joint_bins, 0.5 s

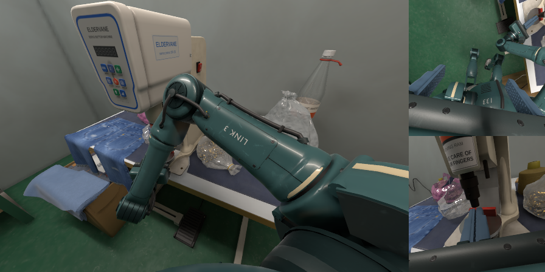R joints 106 -10 -143 100 -131 111 153, 519 -111 840, 81 -59 -1, -59 -81 0, 1. L joints 167 24 -122 76 -26 115 -134, 316 156 1237, 0 0 -100, 0 -100 0, 110. Torso joints 245. Base. Head -32 35. Camera 104 -47 1190, 69 -43 -57, -53 -85 0

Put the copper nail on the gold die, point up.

128 130 127 127 127 126 127 10 128 128 128 128 128 128 128 255 128 128 128 128 128 128
